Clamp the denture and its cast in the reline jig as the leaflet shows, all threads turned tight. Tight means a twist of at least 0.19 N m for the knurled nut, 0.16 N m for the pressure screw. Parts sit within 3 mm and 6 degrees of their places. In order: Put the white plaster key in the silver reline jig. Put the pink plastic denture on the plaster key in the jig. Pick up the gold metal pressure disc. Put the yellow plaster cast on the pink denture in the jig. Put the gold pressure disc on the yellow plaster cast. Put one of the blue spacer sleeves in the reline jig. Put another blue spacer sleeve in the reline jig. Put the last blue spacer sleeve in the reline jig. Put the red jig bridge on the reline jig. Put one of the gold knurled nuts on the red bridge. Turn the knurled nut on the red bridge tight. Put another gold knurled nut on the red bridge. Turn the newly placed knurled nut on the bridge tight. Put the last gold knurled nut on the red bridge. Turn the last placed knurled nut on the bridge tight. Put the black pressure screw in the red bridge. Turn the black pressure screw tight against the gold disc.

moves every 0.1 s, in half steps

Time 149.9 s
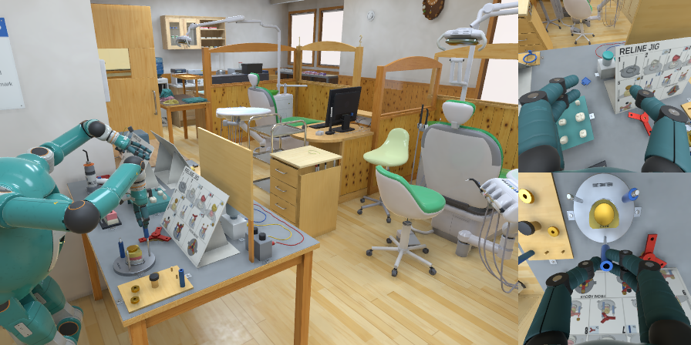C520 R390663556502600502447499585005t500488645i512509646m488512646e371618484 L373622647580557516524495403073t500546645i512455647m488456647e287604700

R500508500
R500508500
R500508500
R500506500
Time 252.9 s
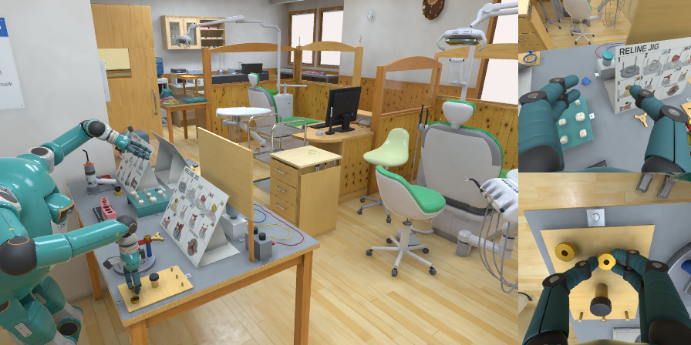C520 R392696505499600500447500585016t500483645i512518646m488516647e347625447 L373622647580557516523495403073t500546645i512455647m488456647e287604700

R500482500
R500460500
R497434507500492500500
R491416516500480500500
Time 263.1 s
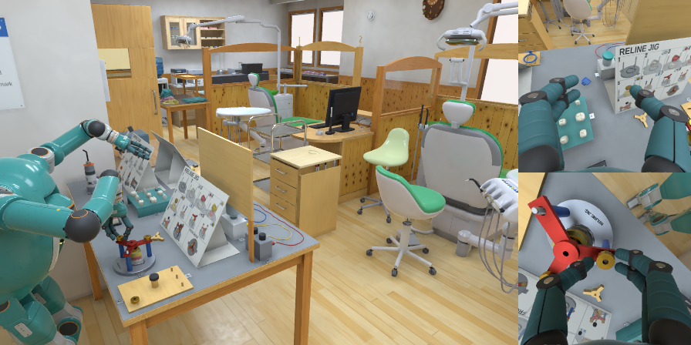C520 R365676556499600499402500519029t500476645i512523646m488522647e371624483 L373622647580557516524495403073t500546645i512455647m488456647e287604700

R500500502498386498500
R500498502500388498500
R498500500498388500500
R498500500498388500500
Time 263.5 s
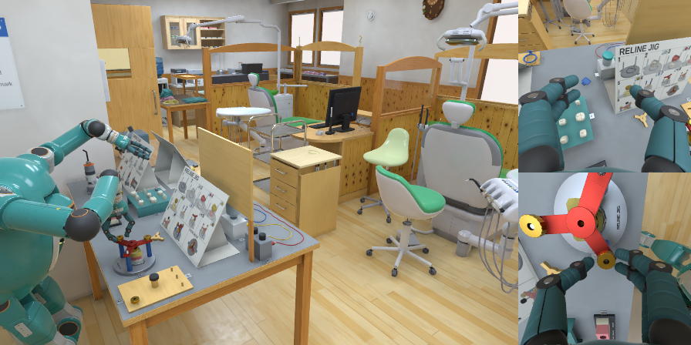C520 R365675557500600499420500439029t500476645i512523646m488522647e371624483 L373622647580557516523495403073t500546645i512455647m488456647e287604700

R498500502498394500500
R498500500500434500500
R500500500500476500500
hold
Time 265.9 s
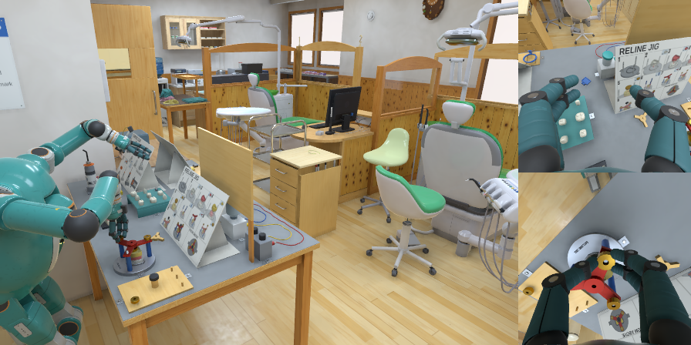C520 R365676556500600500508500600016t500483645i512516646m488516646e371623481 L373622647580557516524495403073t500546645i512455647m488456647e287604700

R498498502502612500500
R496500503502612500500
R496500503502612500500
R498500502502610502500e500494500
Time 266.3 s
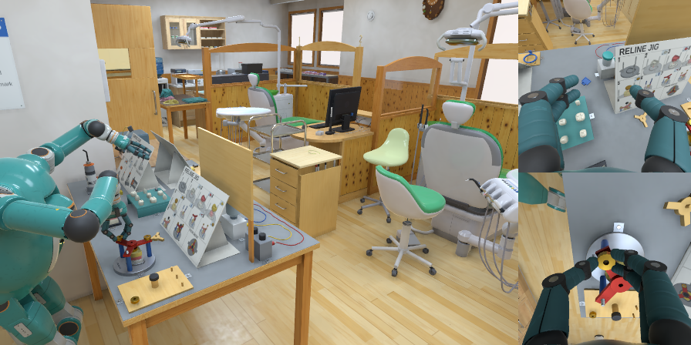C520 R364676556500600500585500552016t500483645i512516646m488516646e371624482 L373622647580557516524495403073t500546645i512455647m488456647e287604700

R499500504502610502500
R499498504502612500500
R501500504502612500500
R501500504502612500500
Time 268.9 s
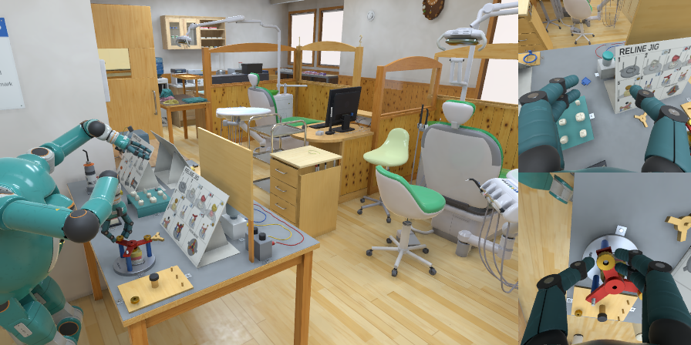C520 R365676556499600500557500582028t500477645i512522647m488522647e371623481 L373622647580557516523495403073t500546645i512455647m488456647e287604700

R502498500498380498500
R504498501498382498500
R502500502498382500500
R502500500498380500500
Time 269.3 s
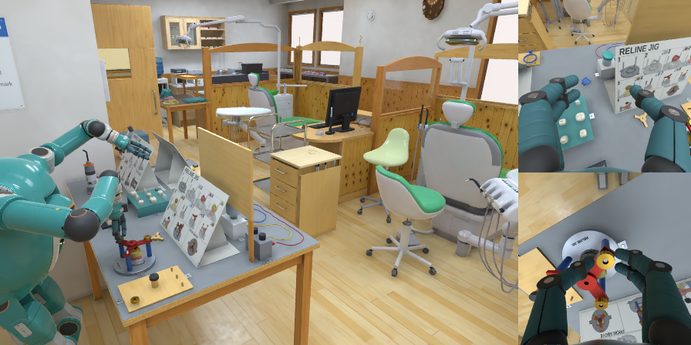C520 R365676556499600500473500596028t500477645i512522647m488522647e371623482 L373622647580557516524495403073t500546645i512455647m488456647e287604700

R502500502498380500500
R502500502498382498500
R500500502498382498500
R500500502498380500500
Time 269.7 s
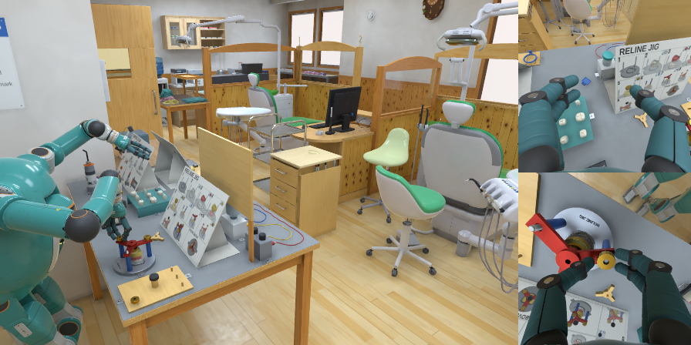C520 R365676556500600499408500540028t500477645i512522647m488522647e371624482 L373622647580557516524495403073t500546645i512455647m488456647e287604700

R500500502498380500500
R498500502498380500500e500494502
R498500502498382498500
R500500502498382498500
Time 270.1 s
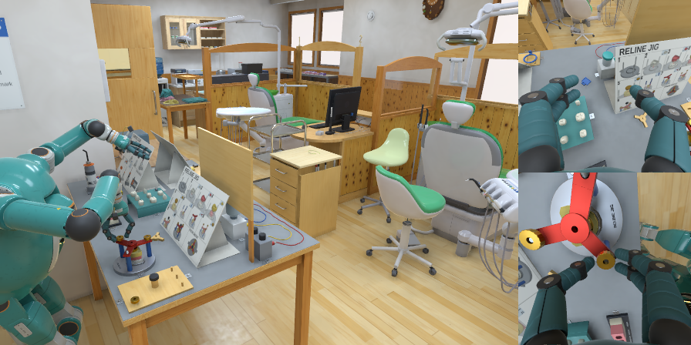C520 R365676556500600499407500463028t500477645i512522647m488522647e371623483 L373622647580557516523495403073t500546645i512455647m488456647e287604700

R498502500498388500500
R498500500500430500500
R500498500500474500500
hold
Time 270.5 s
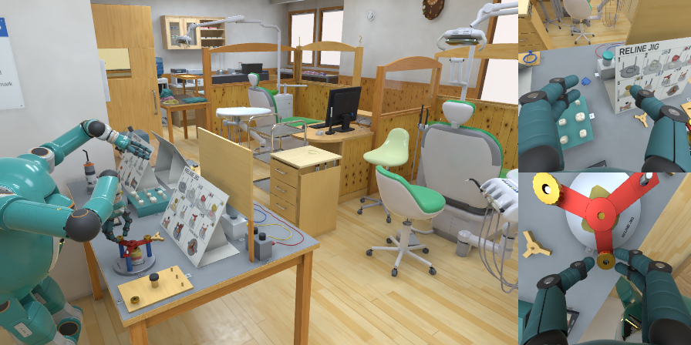C520 R365676557500600500448500415028t500477645i512522647m488522647e371624483 L373622647580557516523495403073t500546645i512455647m488456647e287604700

R500500500
R500500500500502500500t500503500i500496500m500496500
R500500500500504500500t500508500i500493500m500493500
R500500500500506500500t500503499i500497499m500497499
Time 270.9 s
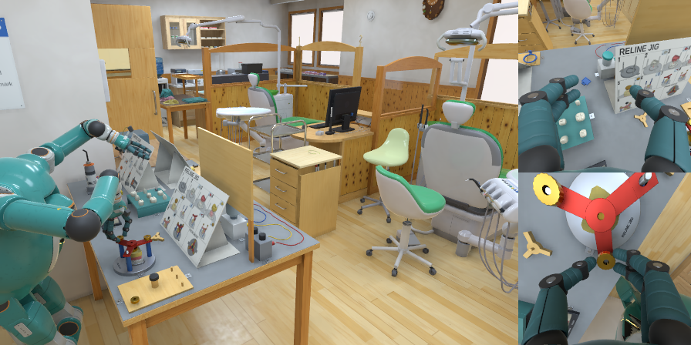C520 R365676556500600499446500416020t500481645i512519647m488519647e371624483 L373622647580557516523495403073t500546645i512455647m488456647e287604700

R500500500500510500500t500501500i500497500m500498500
R500500500500520500500t500501500m500499500
R500500500502556500500t500507499i500494499m500495499
R502500500502590500500t500511496i500491497m500491497
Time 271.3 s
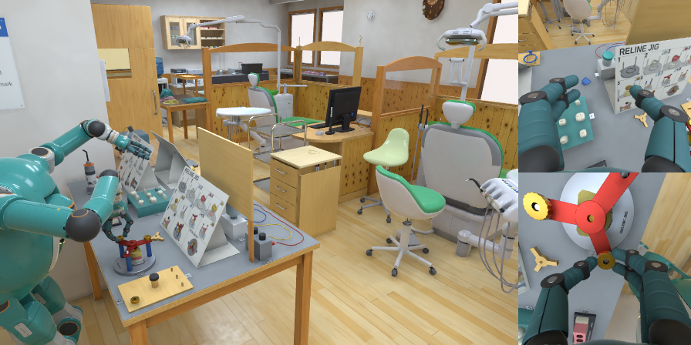C520 R365676556501600500424500435019t500482645i512518647m488518647e371624483 L373622647580557516523495403073t500546645i512455647m488456647e287604700

R502502500502604502500t500511496
R502502498502608502500t500511496i500491497m500490497e500496498
R500500498502610500500t500511496
R500500498502608500500t500512496i500490497
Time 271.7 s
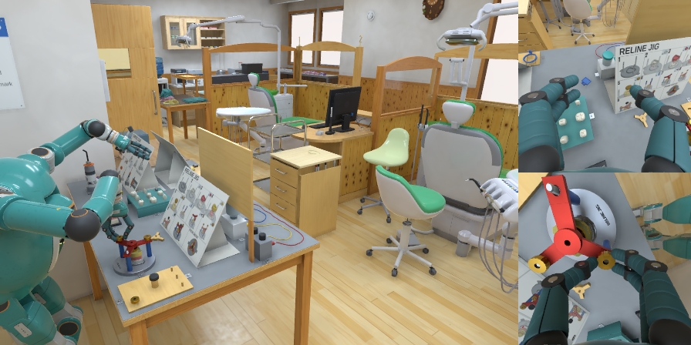C520 R365676556500600500401500510017t500482645i512517647m488517646e371624482 L373622647580557516524495403073t500546645i512455647m488456647e287604700

R500500498502608500500t500513495m500490497
R500500498502608502500
R500500498502608502500
R498500498502608502500e498494498
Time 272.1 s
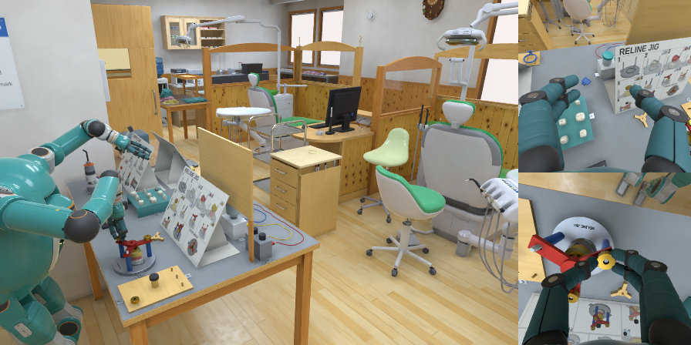C520 R365676556499600500438499579017t500482645i512517647m488517646e371624482 L373622647580557516523495403073t500546645i512455647m488456647e287604700

R498502498502610500500
R498502500502608500500
R498500500502608502500
R498500500502608502500
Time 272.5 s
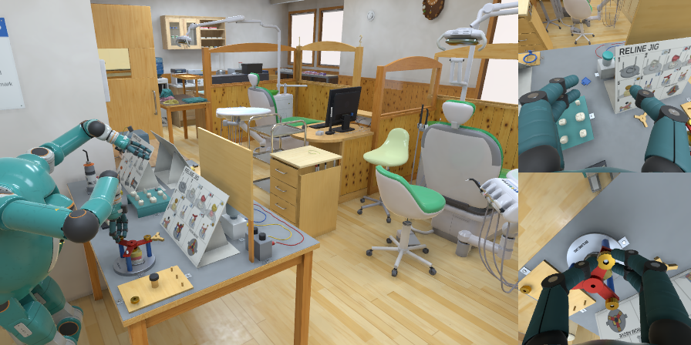C520 R365676556499600501515499599017t500482645i512517647m488517647e371624481 L373622647580557516523495403073t500546645i512455647m488456647e287604700

R498502500502610500500
R498502502502608500500e500494502
R498500502502608502500
R498500502502610502500
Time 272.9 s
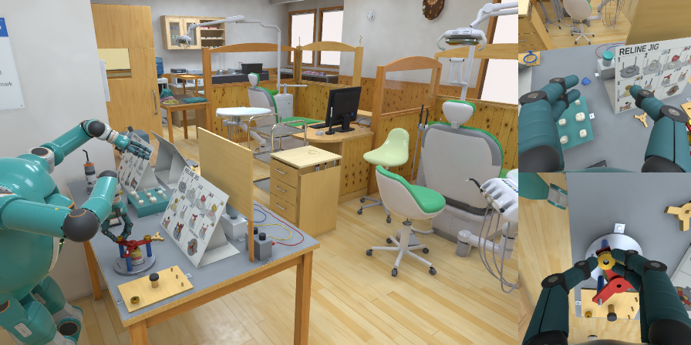C520 R365676556500600501575500566017t500482645i512517647m488517647e371623481 L373622647580557516523495403073t500546645i512455647m488456647e287604700

R498502502502610500500
R498502502502608500500
R500502502502608502500
R500502502502608502500e501496504
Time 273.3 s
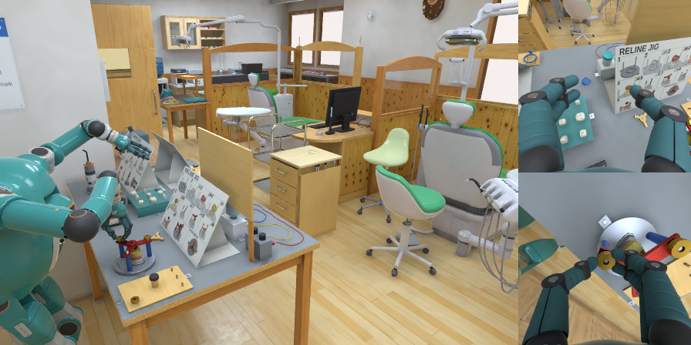C520 R364676556500600501600500490017t500482645i512517647m488517647e371624482 L373622647580557516523495403073t500546645i512455647m488456647e287604700

R501502504502608500500
R500502502502608500500
R502502502502608500500
R502502502502602502500
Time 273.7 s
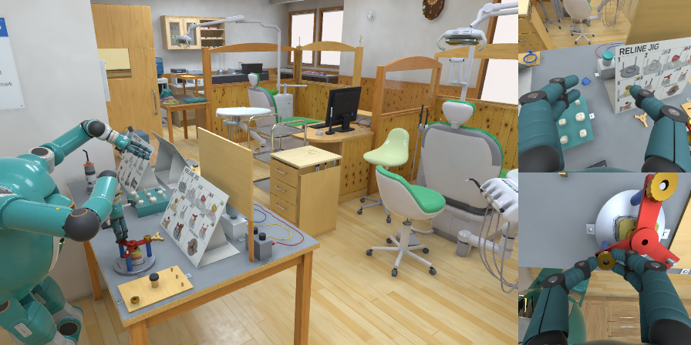C520 R364676556501600500562500421017t500482645i512517647m488517647e371623482 L373622647580557516523495403073t500546645i512455647m488456647e287604700

R502502502500564500500
R500502500500524500500
hold
hold
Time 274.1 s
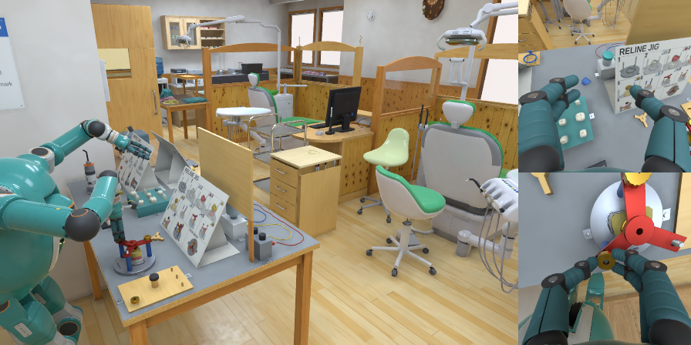C520 R365676557501600500536500407017t500483645i512517647m488517647e371623482 L373622647580557516523495403073t500546645i512455647m488456647e287604700

R500502500500496500500t500509497i500493498m500492498
R500502500500486500500t500503499i500498499m500497499
R500502500498448500500t500499500i500501500m500501500
R500502500498406500500t500498500i500502500m500502500
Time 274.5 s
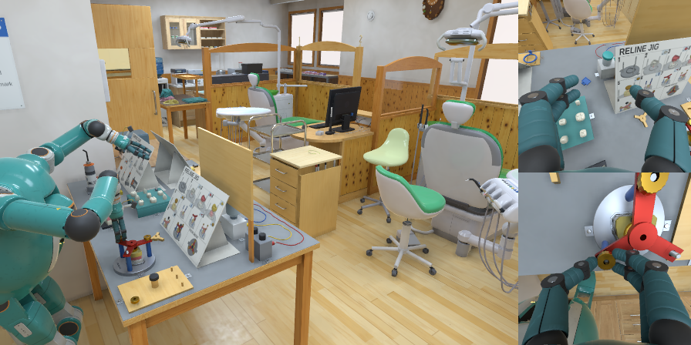C520 R364676557500600500559500419020t500481645i512519647m488518647e371623483 L373622647580557516523495403073t500546645i512455647m488456647e287604700

R500502498498386500500t500497500i500503500m500504500e499494496
R500500498498382498500t500496500m500504500
R500498498498384498500t500497500i500502500
R500500498498384500500i500502500
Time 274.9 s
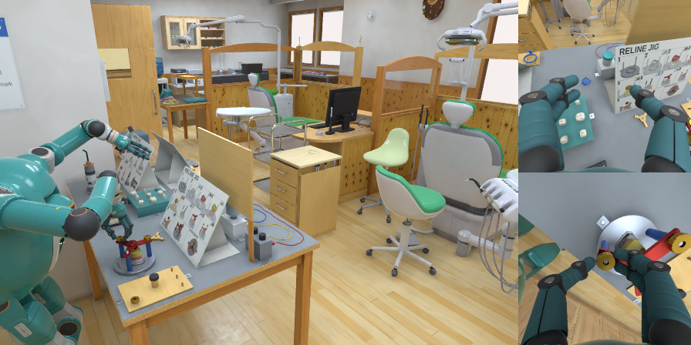C520 R364676556501600500600499493026t500478645i512521647m488522647e371623482 L373622647580557516523495403073t500546645i512455647m488456647e287604700

R502500498498382500500t500499500
R502500498498384500500
R502500498498384500500
R502500500498384500500
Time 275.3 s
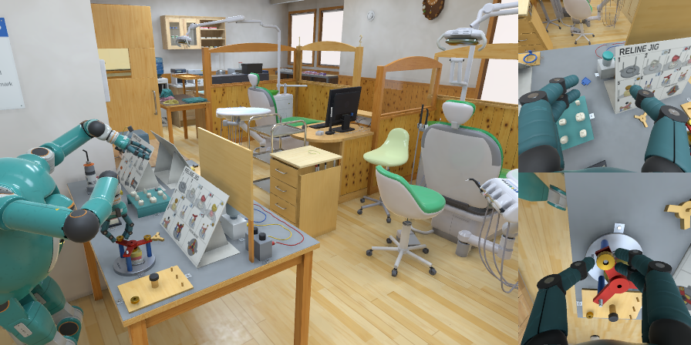C520 R365676556500600500569500572028t500477645i512523647m488522647e371623481 L373622647580557516523495403073t500546645i512455647m488456647e287604700

R502500500498382500500
R502500500498382500500
R502500500498384498500
R502500500498384498500
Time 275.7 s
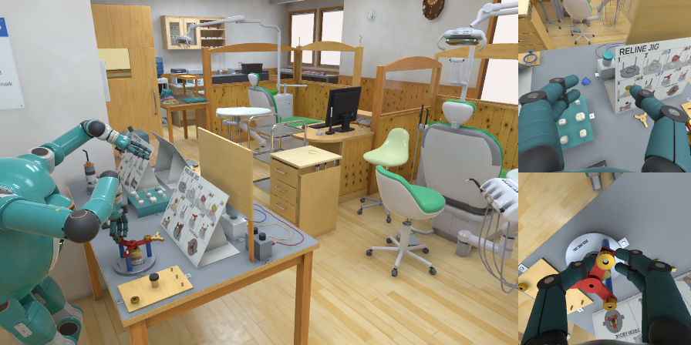C520 R365676556500600500490500599028t500477645i512523647m488522647e371624482 L373622647580557516524495403073t500546645i512455647m488456647e287604700

R502500500498382500500e500494500
R502500502498384500500
R502500502498384500500
R500502502498384500500
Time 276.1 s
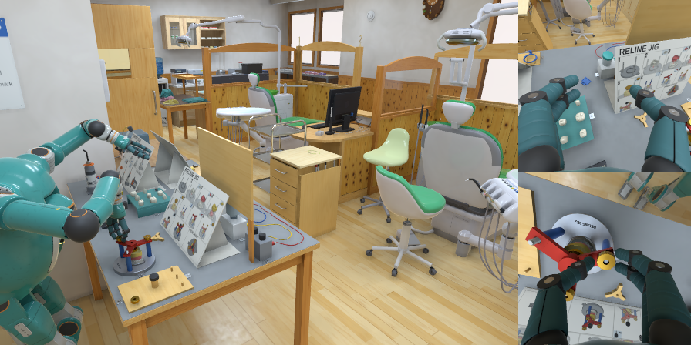C520 R365676556499600500417499556028t500477645i512523647m488522647e371624482 L373622647580557516523495403073t500546645i512455647m488456647e287604700

R500500502498384498500
R500500502498384498500
R498500502498382500500
R498500502498382500500
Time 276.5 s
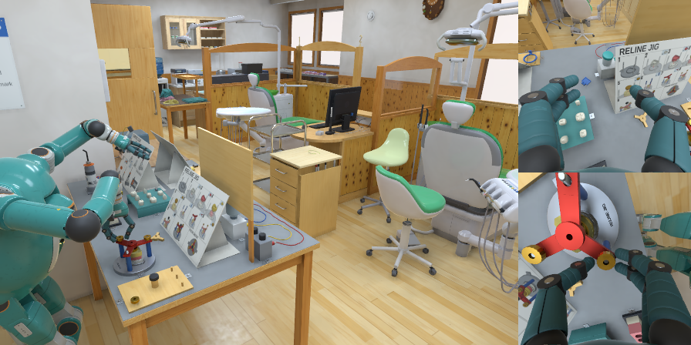C520 R365676556500600499404499472028t500477645i512523647m488522647e371624483 L373622647580557516523495403073t500546645i512455647m488456647e287604700

R498500502498384500500
R498500502498384500500
R500500500500384500500
R500500500500392500500e499494496
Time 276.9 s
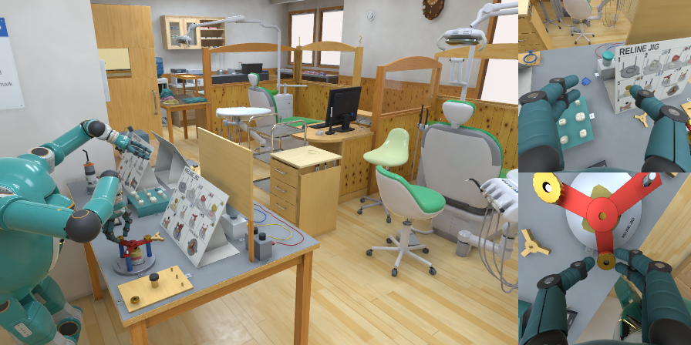C520 R365676557500600500449500414028t500477645i512523647m488522647e371625483 L373622647580557516523495403073t500546645i512455647m488456647e287604700

R498500500500432498500
R498500500500474498500
R500500500
hold
Rt500503501i500495500m500495500
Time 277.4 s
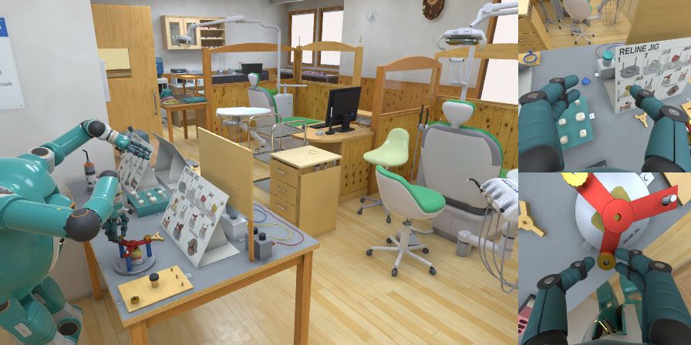C520 R365676557501600500478500402028t500477645i512523647m488522647e371624483 L373622647580557516523495403073t500546645i512455647m488456647e287604700

R500500500500502500500t500510501i500494500
R500500500500506500500t500507501i500494500m500495500
R500500500500512500500t500506500i500494500m500494500
R500500500500522500500t500506497i500494498m500495498
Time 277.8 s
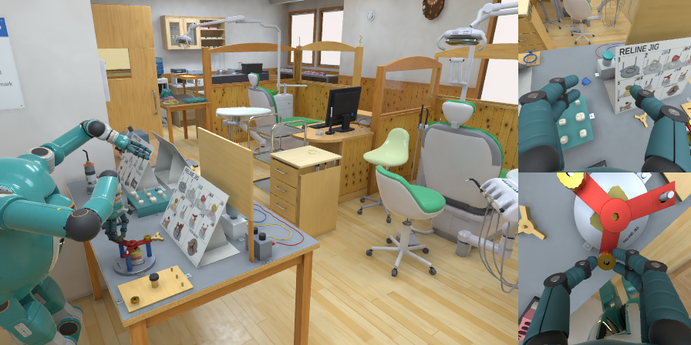C520 R365676557501600500472500404019t500482647i512518648m488519648e371624483 L373622647580557516523495403073t500546645i512455647m488456647e287604700

R502500500500552502500t500516492i500488495m500488495
R502502500502584502500t500524488i500482492m500482492
R502500500502600500500t500525487i500481492m500481492
R500498498502602500500i500481492m500480492
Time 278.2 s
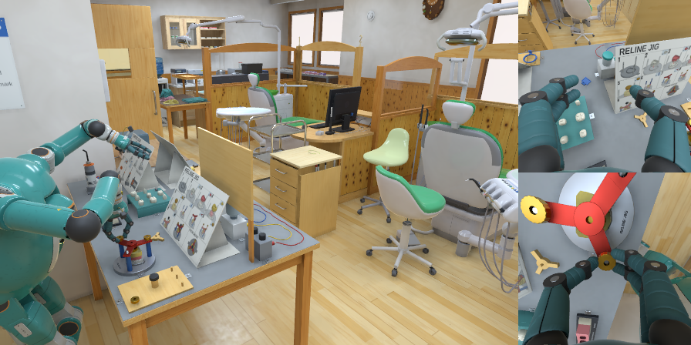C520 R365676556500600499421500438016t500484645i512517647m488518646e371624483 L373622647580557516523495403073t500546645i512455647m488456647e287604700

R500498500502602500500t500525487
R500498500502602502500t500522489i500483493m500482493e498494498
R500498500502602502500t500523488m500481492
R500498500502602500500t500524487i500482492m500480491
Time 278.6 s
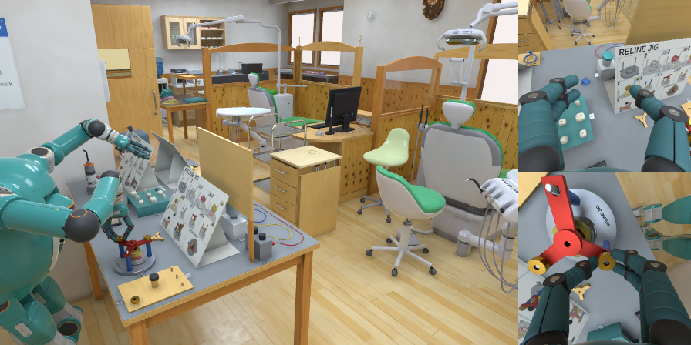C520 R366676556500600500400500509016t500484645i512516646m488518646e371624482 L373622647580557516523495403073t500546645i512455647m488456647e287604700

R498498500502604500500
R498498500502604500500
R500498500502602500500
R500498500502602500500e500494498
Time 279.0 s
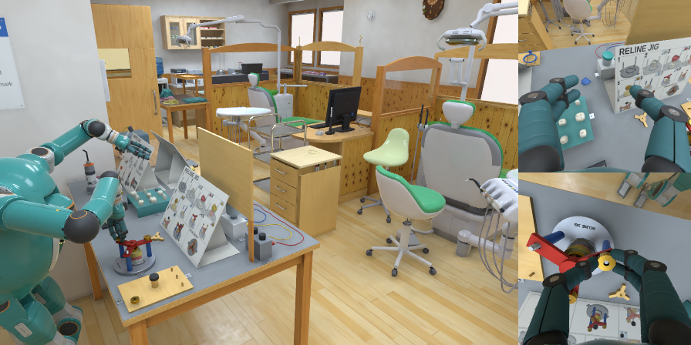C520 R365676555500600500435500576015t500484645i512516646m488518646e371624482 L373622647580557516523495403073t500546645i512455647m488456647e287604700

R500498502502602500500
R500498502502604500500
R500498502502604500500
R500498502502598500500
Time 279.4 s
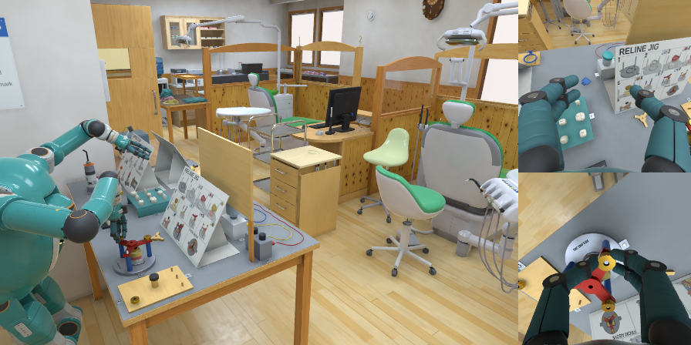C520 R365677555499600500506500600015t500484645i512516646m488518646e371624482 L373622647580557516523495403073t500546645i512455647m488456647e287604700

R500498502502580500500
R500498502502560500500e500492498
R502498502502550500500
R502498502502548500500
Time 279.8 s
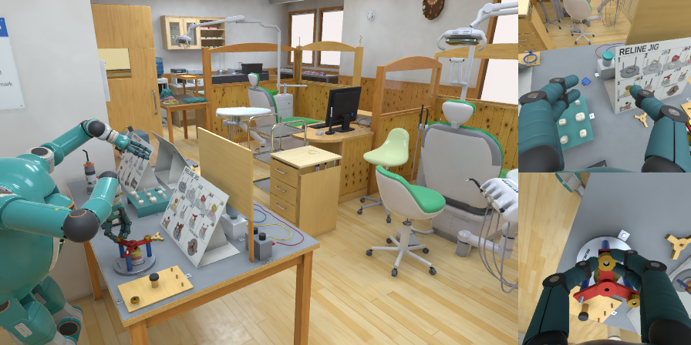C520 R364677556499600500549500587015t500484645i512516646m488518646e371623481 L373622647580557516524495403073t500546645i512455647m488456647e287604700

R502498502502548500500
R502498502500548500500
R502498502500548500500
R502498502502548500500
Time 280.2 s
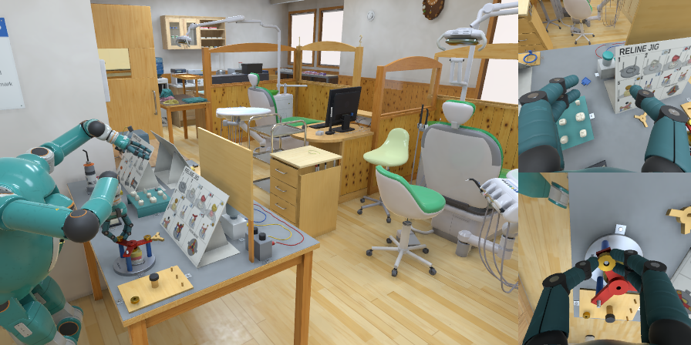C520 R364677556499600500577500564015t500484645i512516646m488518646e371624482 L373622647580557516524495403073t500546645i512455647m488456647e287604700

R502498500502548500500
R502498500500548500500
R502498500500548500500
R502498500500548498500
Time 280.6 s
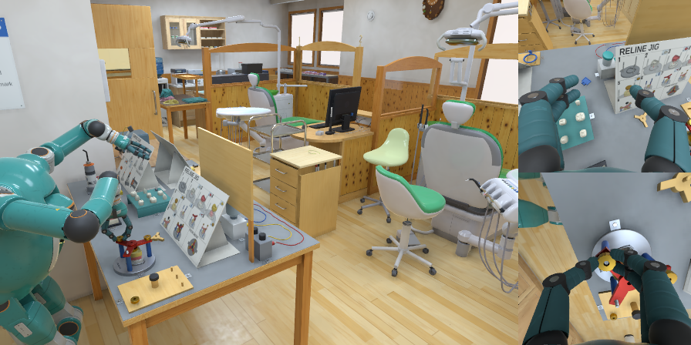C520 R364677556499600500594500533015t500484645i512516646m488518646e371624482 L373622647580557516524495403073t500546645i512455647m488456647e287604700

R502498500502548498500
R502496500502548500500
R502496500500550500500e500492500
R502498500500550500500
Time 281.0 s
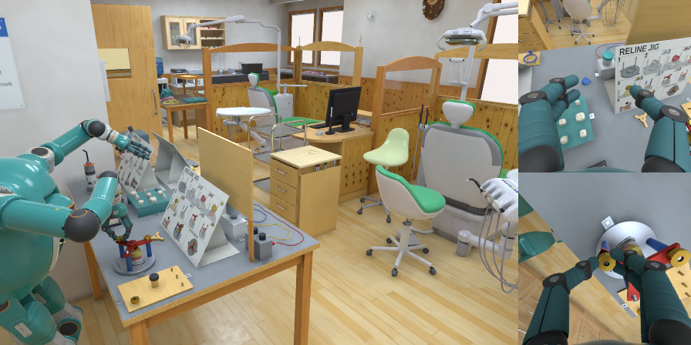C520 R364677556500600500600500497015t500484645i512515646m488518646e371624482 L373622647580557516523495403073t500546645i512455647m488456647e287604700

R502498500500548500500
R502496500502548500500
R502496500502548500500
R502498498500548500500t500523489i500484494m500479491
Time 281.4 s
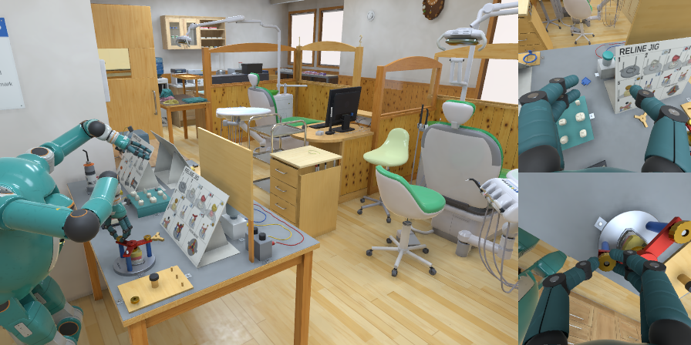C520 R364677557500600501594500467014t500485644i512515646m488518646e371624482 L373622647580557516523495403073t500546645i512455647m488456647e287604700

R502498498500548500500
R502496498500548500500
R500498498500536500500
R500498498500524500500
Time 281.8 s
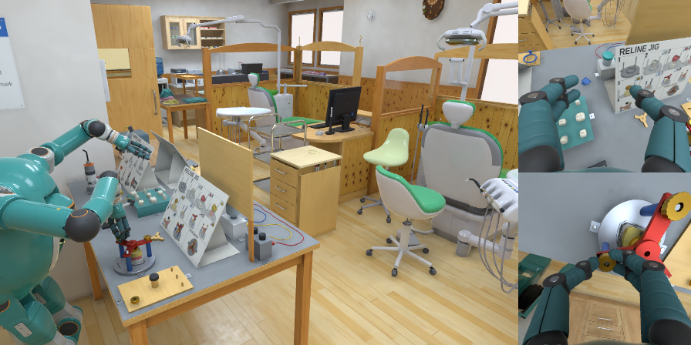C520 R365677557500600501578500438014t500485645i512514646m488518646e371624482 L373622647580557516523495403073t500546645i512455647m488456647e287604700

R499498496500518500500
R499498496500518500500
R500500500500494500500
hold
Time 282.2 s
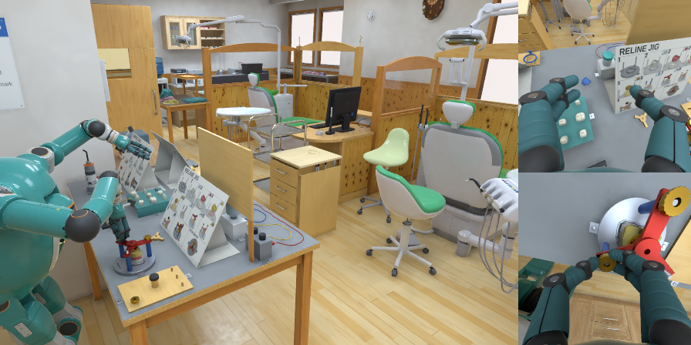C520 R365677557500600501577500436014t500485645i512514646m488518646e371624482 L373622647580557516523495403073t500546645i512455647m488456647e287604700

hold
hold
hold
R500500500500510500500
R500500500500520500500
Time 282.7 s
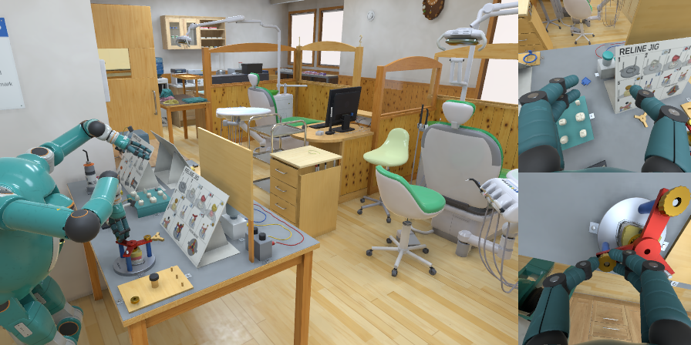C520 R365677557500600501574500433014t500485645i512514646m488518646e371624483 L373622647580557516524495403073t500546645i512455647m488456647e287604700

R500500500500522500500
R500500500500522500500i500486493m500477490
R500500500500498500500
hold
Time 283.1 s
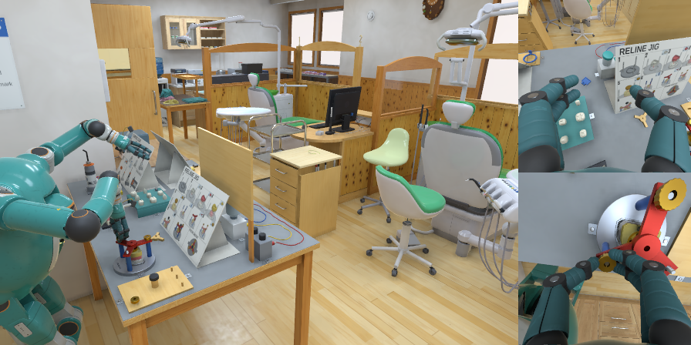C520 R365677557500600500571500429014t500485644i512514646m488518646e371624483 L373622647580557516523495403073t500546645i512455647m488456647e287604700

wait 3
Rt500519491i500488495m500480492
Rt500508497i500495498m500491497
Rt500499500i500501500m500501500
Rt500498500i500502500m500502500
Rt500497500i500503500m500503500
Rt500496500i500504500m500503500
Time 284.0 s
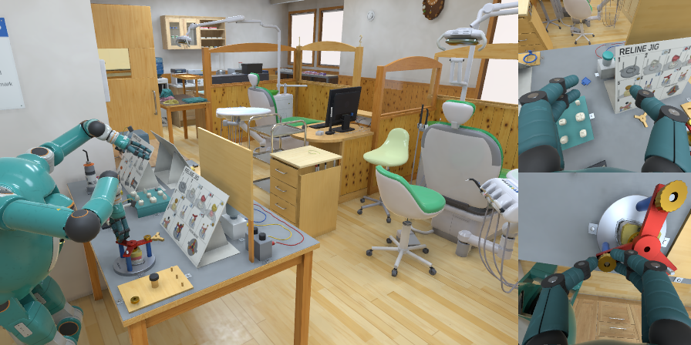C520 R365677557500600501570500429019t500482645i512516646m488521647e371624483 L373622647580557516523495403073t500546645i512455647m488456647e287604700

Rt500491500i500510500m500507500
Ri500511500m500507500
Ri500507500m500503500
hold
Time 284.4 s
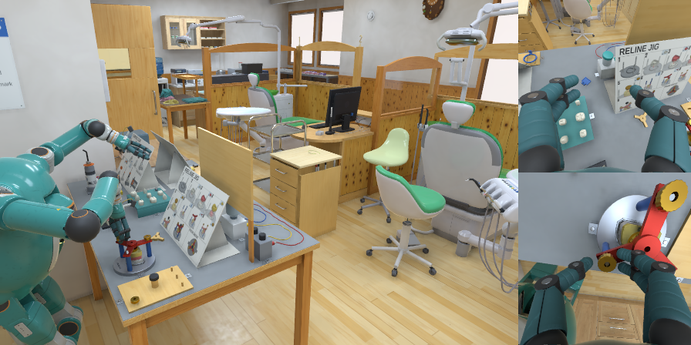C520 R365677557500600501570500429036t500474645i512526646m488528647e371624483 L373622647580557516523495403073t500546645i512455647m488456647e287604700

R500498500t500499501
R500480500m500499500
R501454496500498500500
R511436473500480500500
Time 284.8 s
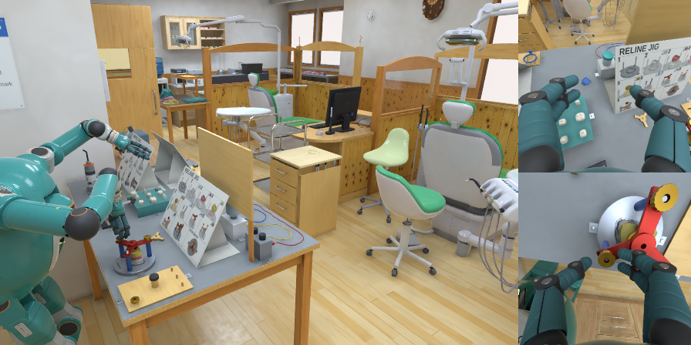C520 R365672557500600501571500429036t500473646i512526646m488527647e371622483 L373622647580557516523495403073t500546645i512455647m488456647e287604700

R525430447498456500500
R538460420498434500500
R545502404498422500500
R548528396498416500500
